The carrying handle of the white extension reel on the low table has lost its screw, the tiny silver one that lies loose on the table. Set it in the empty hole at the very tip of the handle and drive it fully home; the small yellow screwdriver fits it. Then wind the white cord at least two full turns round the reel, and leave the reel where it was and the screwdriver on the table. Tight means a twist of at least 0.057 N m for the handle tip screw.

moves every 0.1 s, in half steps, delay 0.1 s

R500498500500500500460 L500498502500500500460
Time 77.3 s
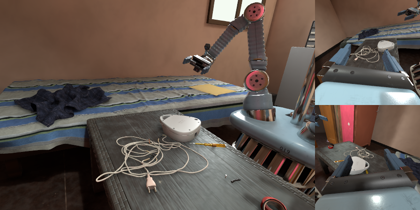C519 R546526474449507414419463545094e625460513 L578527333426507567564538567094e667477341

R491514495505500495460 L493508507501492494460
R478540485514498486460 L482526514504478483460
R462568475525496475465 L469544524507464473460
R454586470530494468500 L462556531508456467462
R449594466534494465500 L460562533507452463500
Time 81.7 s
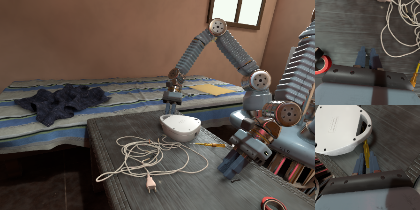C519 R520588455484577438403500526016e577481511 L553586356439577480470500595017e627474390

hold
hold
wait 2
R502496504
R508494527
R515494553
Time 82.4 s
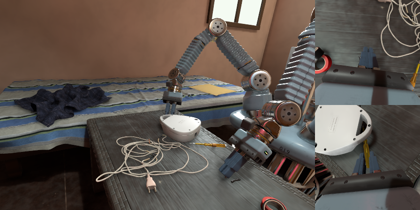C519 R521588456484577438403500526016e578481512 L553586356439577480469500595003e627474391

R522494578
R523492588 L500494500
R524486590 L500476500
R523476584 L500454500
R521454566496500502500 L502440500e540470497
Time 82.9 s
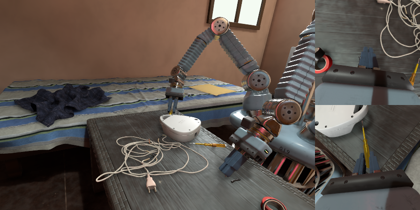C519 R526586476483576438403500526016e585478518 L553583356439577480469500595003e629472390

R514432545490500503500 L502442500e540472499
R510422531479500507500 L502460500e526484499
R508428529469498508500 Le512494498
R507440525467498508500
R505456520471500508500
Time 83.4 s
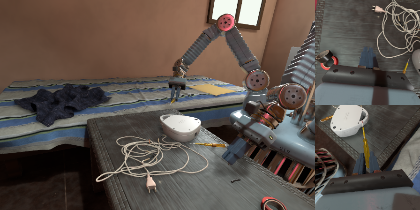C519 R528570485480562424403500525016e594474522 L553575356439577480469500595003e635468390

R503474510
R502488504492500503500
hold
hold
L487480526500506500500
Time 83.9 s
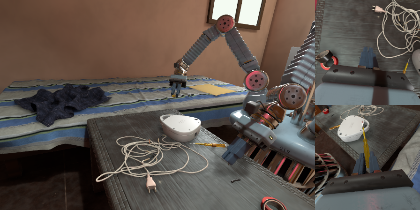C519 R528568486479557421403499526016e594474523 L553575356439577480469500595003e635468390

L472462552500512500500e515490510
L459444576500516500500
L456440582500518500500
L453440591500520502500
L451446593500520502500
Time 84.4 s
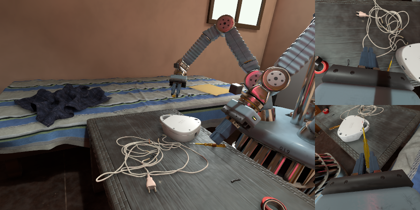C519 R528568486479557421403499526016e594474523 L544564373437577487481501598003e640465390

L450460595502520500500
L448474597502520500500
L448492599502520500500
L447502606500520502500
L447508606500518502500
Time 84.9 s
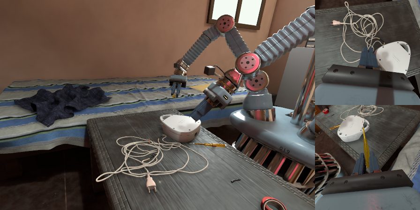C519 R528568486479558421403499526016e594474523 L532560396436577498497500600003e635468391

L445508606500520502500
L445508606500520502500
L445508604500520502500
L447508606500520500500
L447508604502520500500
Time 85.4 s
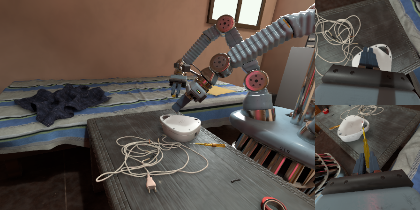C519 R528568486479558421403499526016e594474523 L517563424437577509515501599003e622477397

L450508599502518502500
L455512586502516502500
L468526565500512502500
L481540537500508502500
L494542517
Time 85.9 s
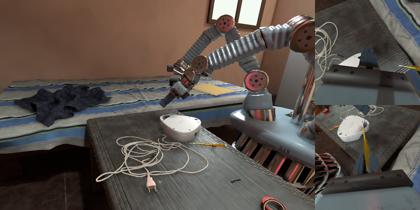C519 R528568486479557421403500526016e594474523 L509568440438577515524500597003e612488401

L499534504
L502518500
hold
hold
hold
hold
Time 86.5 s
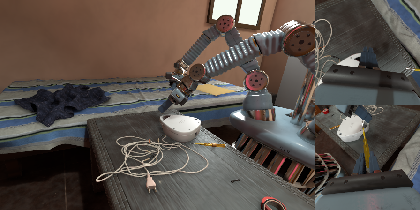C519 R528568486479557421403500526016e594474523 L509573440438576516525500597003e611490403

L500500500
L500506500
L500510500
L502508500
L502508500
L502508500
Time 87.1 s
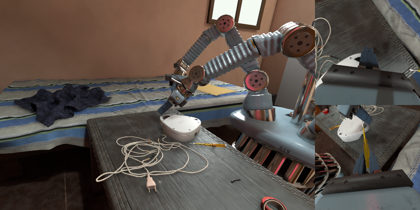C519 R528568486479557421403500526016e594474523 L509575440438576516525500597003e610491404

L502506500
L502504500
hold
hold
hold
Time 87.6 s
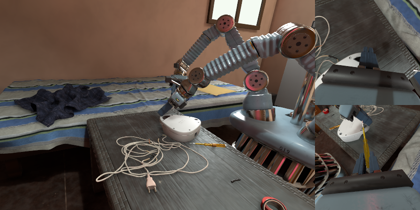C519 R528568486479557421403499526016e594474523 L509577441437576516525500597003e609492404

L502498500500500500512
L502496500
hold
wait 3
L500492500500500500513
L500474500
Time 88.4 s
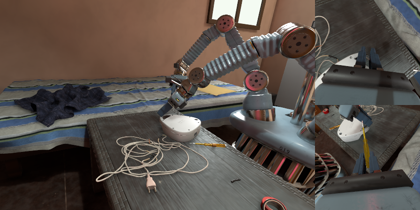C519 R528568486479557421403500526016e594474523 L509577441438577516525500597015e609492404

L502454500
L502440500
L502440500
L502460500
L502480498
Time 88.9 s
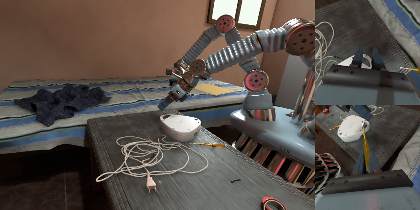C519 R528568486479557421403500526016e594474523 L509567441438577516525500597028e612488401

hold
hold
R499482496513508492500 L509490505496510513514
R499470492526514485500 L515482508491520527500
R500454488539520477500 L526474513489528540500
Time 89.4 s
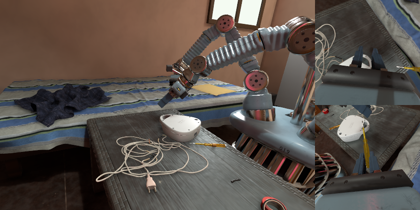C519 R528566486479562424404501528016e597471521 L509565441435574517528503596041e615485402

R500452488545524474500 L530472514487532544500e564462623
R500448488547526476500 L533470518488534546500e565482645
R500446488549526476500 L531466518486534548500e554504634
R501444490549526474500 L529466519486534550500e536520608
R503444490549528474500 L529470524486534550500e521528582
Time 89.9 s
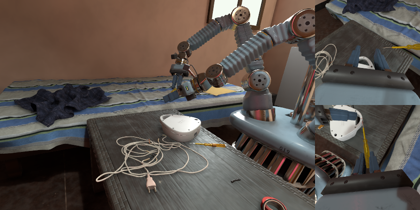C519 R528556483483588456412506547016e608464514 L516559445419550531548526584042e628481430

R503444490549528474500 L528478529486534550500e508534563
R505444489549528474500 L529482535486534550500e496538551
R505450491543524476500 L529486539486534550500e487544542
R505458493534518482500 L530488545486536550500e482546535
R503476496521510487500 L526494547486534548500e476552529
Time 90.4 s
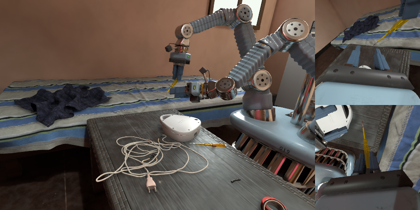C519 R529542481497600496426501567016e604464509 L524554454417518553552558563042e628489442

R504488498 L521496552488534546500e473554526
R502496500502502498500 L509496551489528538500e472548518
L494498549491520527500e472534500
L476498549496512517500e472520485
L462498547499506508500
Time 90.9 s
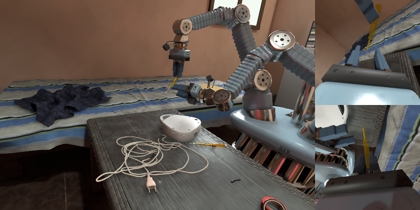C519 R529541481500600500428500569016e602464508 L525554465426502567545576547042e623498445

L459496542
L464496535
L478498521
hold
hold
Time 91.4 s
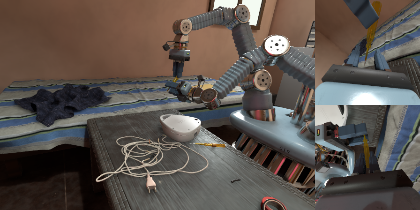C519 R529541481500600500428500569016e602464508 L517554473427500569544577546042e620501444

L502496500
hold
L502496500500500500460
L502496500500500500460
L502496500500500500464
hold
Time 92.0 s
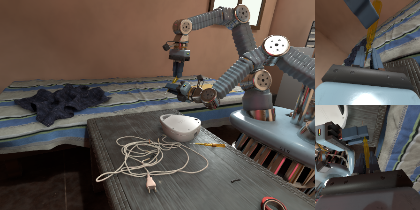C519 R529541481500600500428500569016e602464509 L517554473427501569545577546007e620501444

hold
hold
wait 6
R502496500500500500522
hold
L502496498500500502500
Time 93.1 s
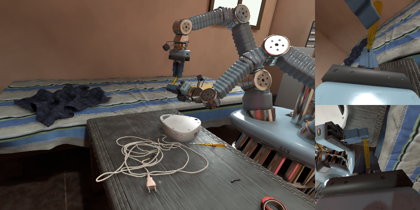C519 R529541481500600500428500569038e602464509 L517554473427501569545577546004e620501444

hold
hold
L500496500
R502480500
R502452498
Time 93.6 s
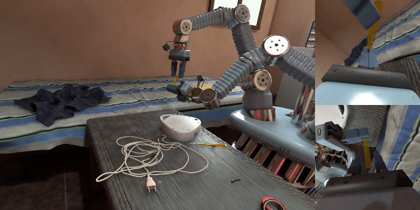C519 R529541481500600500428500569038e602464509 L517554473427500569544577547004e620501444

R492440487 L502496500507500493500
R474450469 L502496500518500484500
R458480455 L502496500531500472500e491488479
R453504450 L502496500538500465500
R464520458 L502496500543500460500
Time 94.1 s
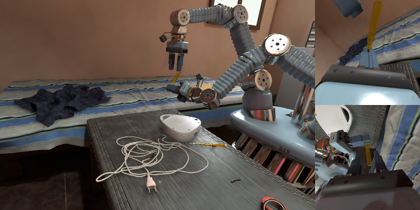C519 R522533474500600500428500569038e596466505 L517554473427500569555560558004e619499441

R481528476 L502496498543500458500e487486465
R495524493500500502500 L502496498543502458500
L502496500543502458500
L500496500542500462500
L502494500534500467500e491492475
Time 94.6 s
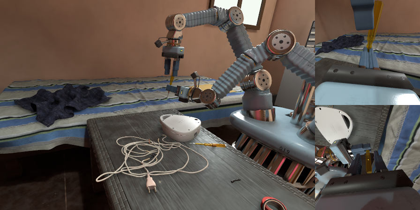C519 R520538471500600500428500569038e592468503 L517554473427500569568515572004e616496432

L502496500523500477500
hold
L502496500504500498500
hold
R502496500500500500462
hold
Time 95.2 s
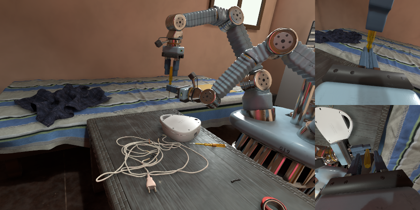C519 R520538471500600500428500569037e592468503 L517554473427500569569500573004e615495430

hold
hold
hold
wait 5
L502496500500500500529
hold
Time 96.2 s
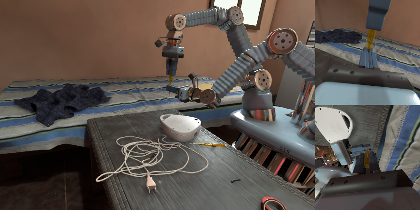C519 R520538471500600500428500569016e592468503 L517554473427500569569500573007e615495430

hold
hold
hold
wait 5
L521498477
R500496500500496500500 L541500454499496496500
